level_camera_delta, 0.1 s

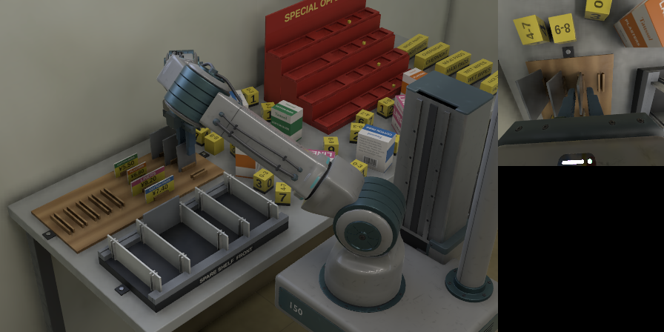R -148 1055 1543, 0 100 0, 69 0 -72, 20. Base. Camera 1115, 0 58 81, 100 0 0

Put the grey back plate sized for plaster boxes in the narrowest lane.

R500499500500500500480 B500500500
